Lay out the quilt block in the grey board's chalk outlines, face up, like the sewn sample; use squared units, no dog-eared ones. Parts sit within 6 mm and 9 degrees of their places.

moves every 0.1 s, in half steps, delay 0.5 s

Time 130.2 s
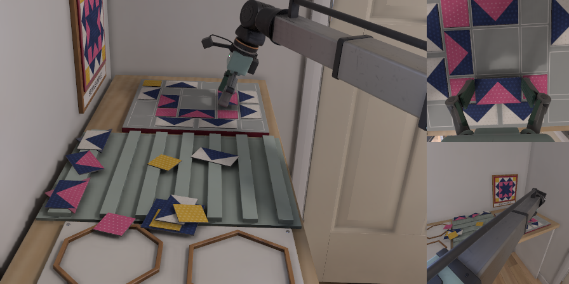C526 R512619558465594501502499600088e544566536

hold
hold
R496486491501498498500
R493474480500494496500
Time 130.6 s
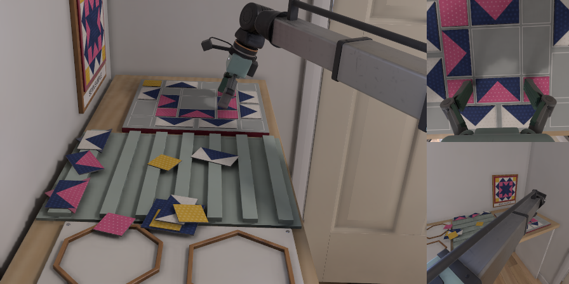C526 R512620559465594501501500600096e544568536

R483464453500484491500
R475464431501476487462
R465468404502468480500
R460470388504462477500
R455476378505458475500
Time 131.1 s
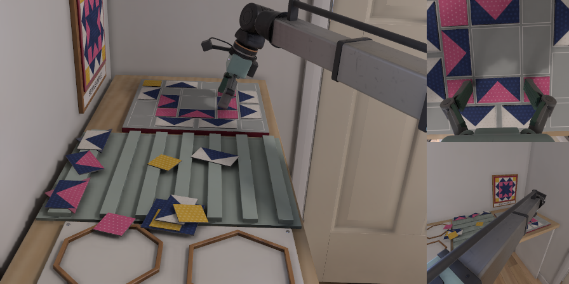C526 R511620558465594501500499600096e543566535

R454482375507456476500
R454486375507456476500
R454488375508456477500
R454492375511456476500
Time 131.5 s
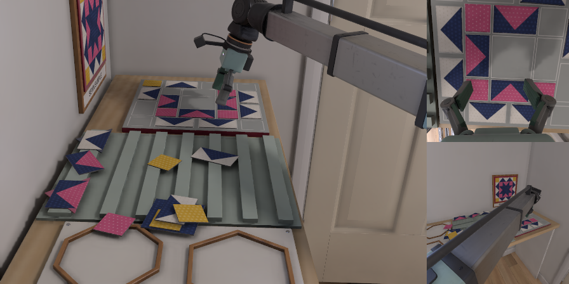C526 R508615549471596498490499599091e538562529

R454494375513456477500
R454498375513456477500
R455500378515456478500
R455502378515456481500
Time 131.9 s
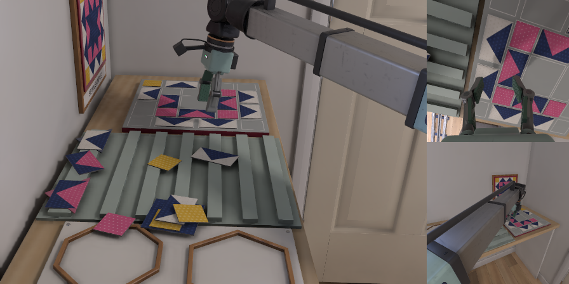C526 R500611527486599496464498593058e522557507

R453504377517456482500
R454506375519456483500
R454510379519458483500
R458514391517462487500
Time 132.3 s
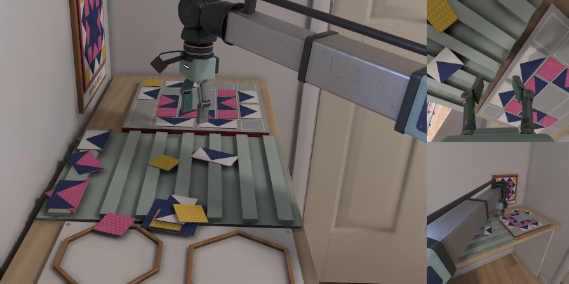C526 R493610507499600502442498581058e510556486

R465518411515468490500
R476518438511478493500
R485516462506486497500
R492512482
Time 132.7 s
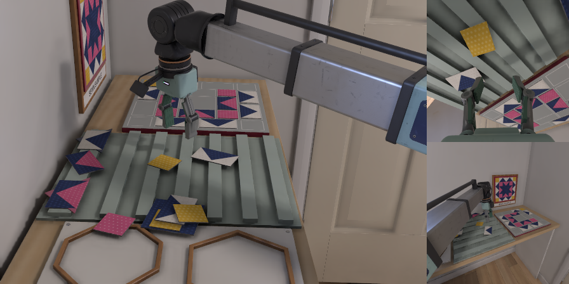C526 R487611489507599511425498567058e503557468

hold
R499504497
R498502499500500500500
hold
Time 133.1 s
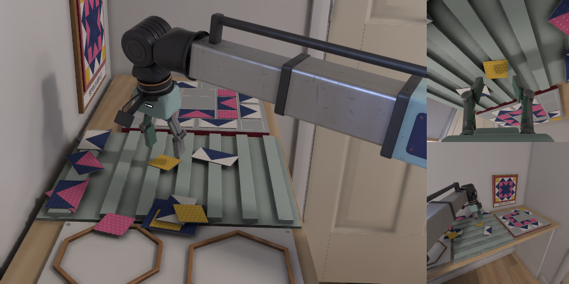C526 R481613473510597522414498551058e497560449

hold
hold
hold
R502508501
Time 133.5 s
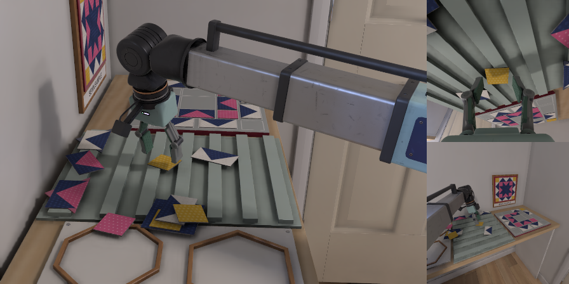C526 R480615471510597523412498548058e496561446

R502516501
R502522501
R500524500
R500518500
R500512500
R500506500
hold
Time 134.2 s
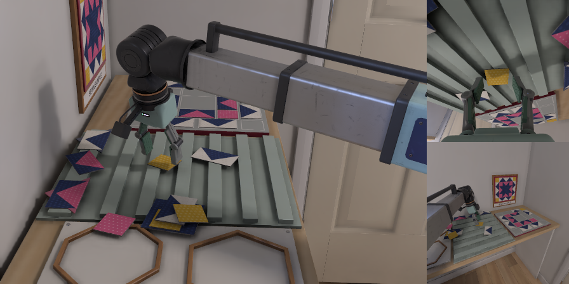C526 R480616471510597523413498548058e496563446

hold
hold
R500500500501500498489
hold
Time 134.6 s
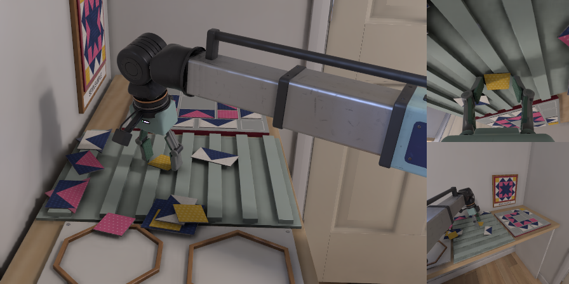C526 R480619471510597523413498548058e496565446

hold
R500500500500500500500
hold
hold
R507490508500500500496
